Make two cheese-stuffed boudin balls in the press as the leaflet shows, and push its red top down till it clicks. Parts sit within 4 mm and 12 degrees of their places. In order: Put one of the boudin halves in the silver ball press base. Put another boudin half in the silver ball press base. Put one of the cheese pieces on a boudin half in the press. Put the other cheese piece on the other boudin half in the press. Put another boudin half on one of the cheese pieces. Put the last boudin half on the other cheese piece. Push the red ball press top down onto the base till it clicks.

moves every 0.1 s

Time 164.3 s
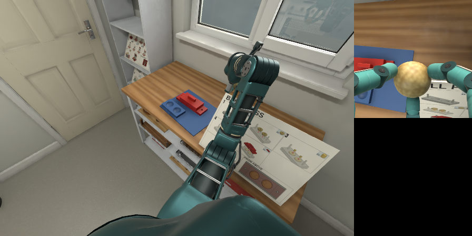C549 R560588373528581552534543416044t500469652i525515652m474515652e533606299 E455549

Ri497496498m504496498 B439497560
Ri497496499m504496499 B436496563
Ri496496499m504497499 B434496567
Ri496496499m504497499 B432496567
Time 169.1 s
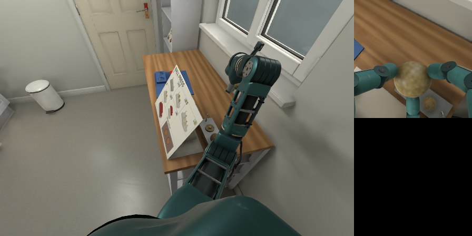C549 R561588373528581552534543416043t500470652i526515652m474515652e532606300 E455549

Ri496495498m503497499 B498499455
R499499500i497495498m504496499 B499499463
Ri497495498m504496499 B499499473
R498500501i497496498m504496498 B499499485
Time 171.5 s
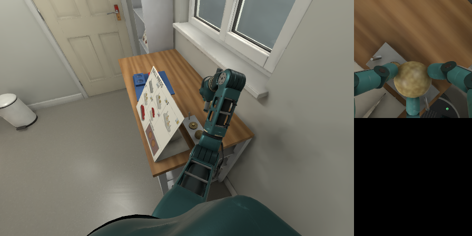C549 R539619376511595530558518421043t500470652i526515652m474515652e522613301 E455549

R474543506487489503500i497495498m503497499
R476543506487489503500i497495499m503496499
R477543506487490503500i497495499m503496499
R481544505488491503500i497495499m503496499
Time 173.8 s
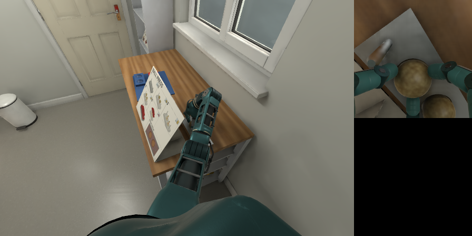C549 R523659378500600500576500435044t500470652i526515652m474515651e515612305 E455549

Rt500499500i501500500m499500500
Rt500498500i501501500m499501500
Rt500498500i502501500m498501500
Rt500497500i502501500m498501500
Rt500496500i503502500m497502500
Rt500496500i503502500
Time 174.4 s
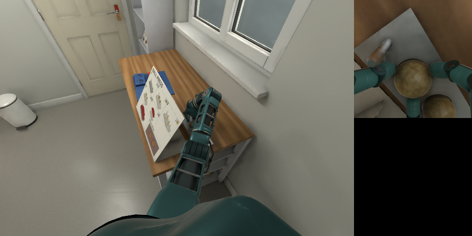C549 R523659378500600500576500435051t500466652i529516652m471517652e515612305 E455549

Ri503502500m497502500
Rm498501501
R500497500t500503500i498499501m502499501
R500488500501500500500t500505500i497498501
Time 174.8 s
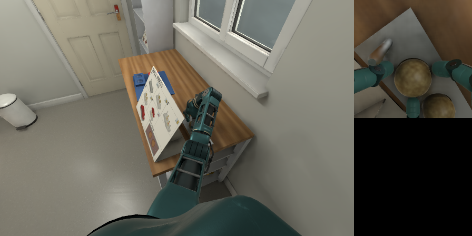C549 R523659378500600500576500435056t500464652i531518652m469518652e515612305 E455549

R500476499503499500500m504498500
R499463498506498500500t500505500i496497500m504497500
R498454497509498500500t500504499i493496498m507496498
R496450495511498500500t500514495i481489492m518490492
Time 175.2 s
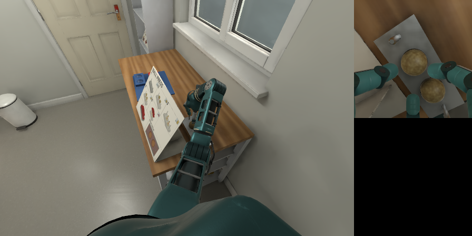C549 R523641377500599512577507437040t500471652i524514652m475514652e515613304 E455549

R495449494513497500500t500503499i495497498m504497498
R493448494514496500500t500509497i489494496m510494496
R491449494513496500500t500493503i510506504m491505504
R488451493513496500500
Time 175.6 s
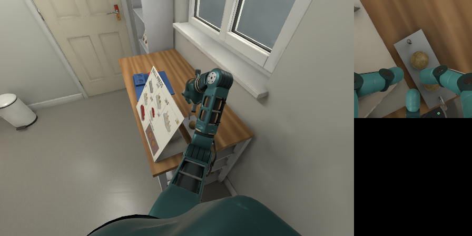C549 R519618375499595532581519444028t500476651i518511650m481511650e516614303 E455549

R485452491513496500500m491505504
R480454490512496501500
R474457488511496502500
R469462487511495502500
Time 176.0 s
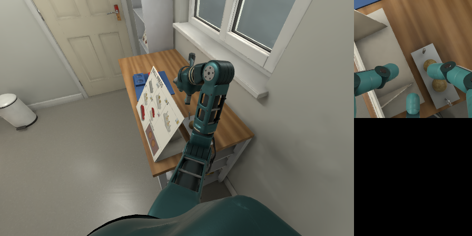C549 R509598371496587549584530454042t500471652i525515652m475514652e516612305 E455549

R463469486510494501500
R457481486507493500500
R453495487504491499500
R453511490502490497500
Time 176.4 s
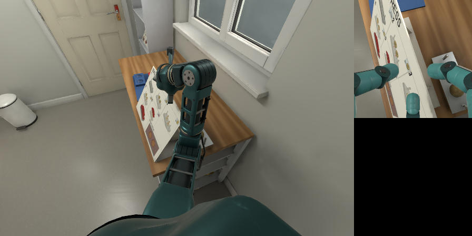C549 R490592365490582557589533468042t500471652i526515652m475514652e508613307 E455549

R455523493500489496500
R459531495499489496500
R464535496498490495500
R467539497497490495500
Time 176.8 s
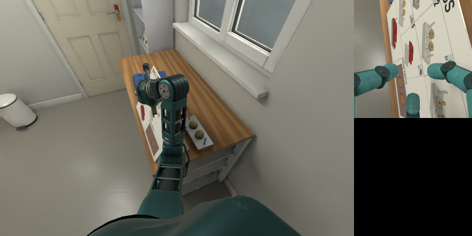C549 R473606363488583554595526481042t500471652i526515652m475514652e496622302 E455549

R469541499496490495500
R471542500496490495500
R475539500496490495500
R481530500497492496500
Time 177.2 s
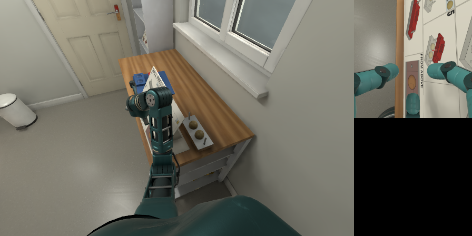C549 R461624363487588546598518495042t500471652i526515652m475514652e488629295 E455549

R488520500498495498500
R494510499499498499500
hold
hold
hold
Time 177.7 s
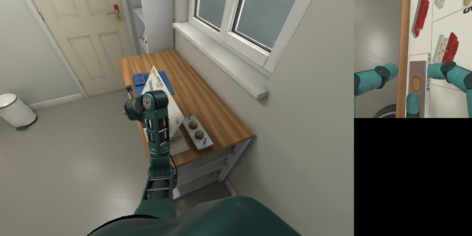C549 R458628362487588545599516497042t500471652i526515652m475514652e487630293 E455549

hold
B500500505
B500500514
B500500524
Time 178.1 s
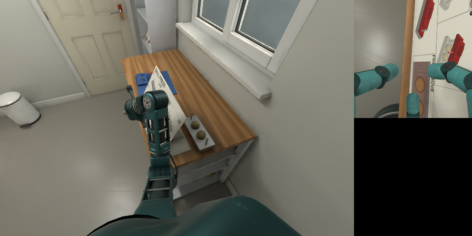C549 R458628362487588545599516497042t500471652i526515652m475514652e487630293 E455549

R499500500 B500500532
B500500540
R499500500 B500500549
B500500556
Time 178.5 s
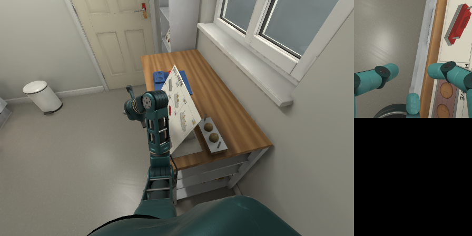C549 R458628362487588545599516497042t500471652i526515652m475514652e488630294 E455549

R499500499 B500500561
B500500566
B500500572
R499500500 B500500576
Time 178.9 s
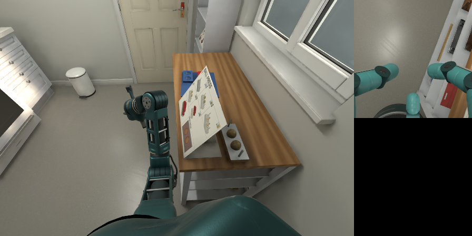C549 R458628362487588545599516497042t500471652i526515652m475514652e488630294 E455549

B500500578
B501500580
B501500581
B500500581
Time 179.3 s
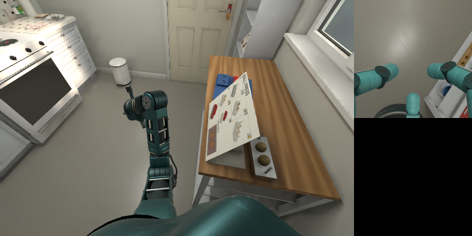C549 R458628362487588545599516497042t500471652i526515652m475514652e486630293 E455549

B500500580
B500500577
B500500574
B500500569
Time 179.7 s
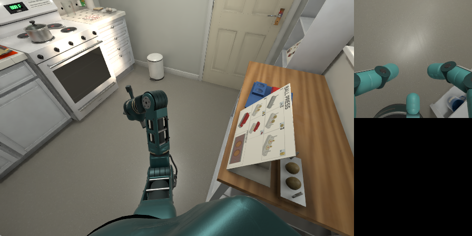C549 R458628362487588545599516497042t500471652i526515652m475514652e486630293 E455549

B500500563
B500500557
R501500500 B500500551
B500500543
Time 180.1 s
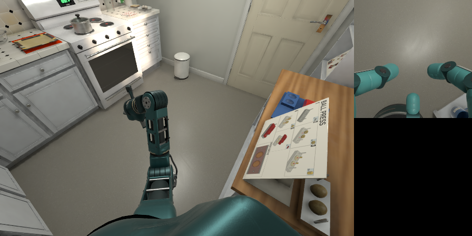C549 R458628362487588545599516497042t500471652i526515652m475514652e488630294 E455549

R501500500 B501500534
B501500526
B500500518
R501500500 B500500508
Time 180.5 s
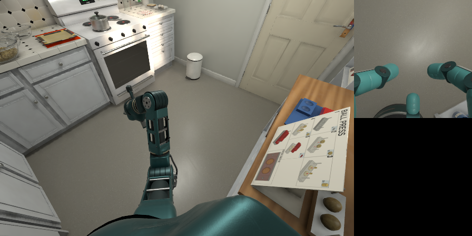C549 R458628362487588545599516497042t500471652i526515652m475514652e487630293 E455549

R502499500 B502500499
B505500493
B510500487
B515499480
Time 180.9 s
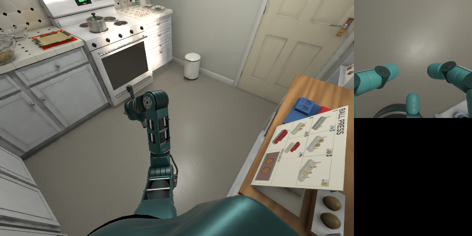C549 R458628363487588545599516497042t500471652i526515652m475514652e486630293 E455549

B520499474
B524499470
B529499466
B533499459
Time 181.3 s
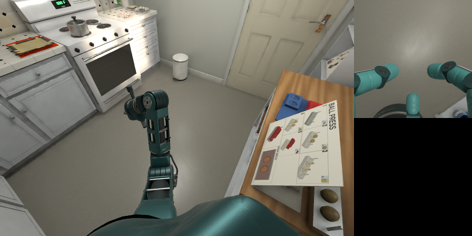C549 R458628363487588545599516497042t500471652i526515652m475514652e487630292 E455549

R500501501 B537498454
B541498448
B545498444
B548497440
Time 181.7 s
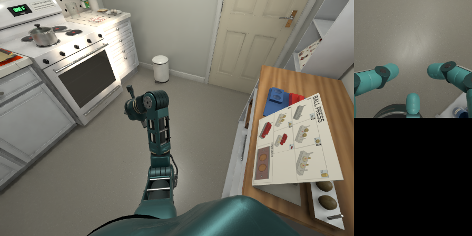C549 R459628363487588545599516497042t500471652i526515652m475514652e487630291 E455549

R500500501 B551497434
R501500501 B554496432
B556496428
B559496426
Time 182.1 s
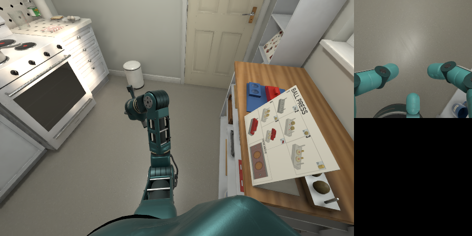C549 R459628363487588545599516497042t500471652i526515652m475514652e487630291 E455549

B561495423
B563495420
B564495420
B565495419
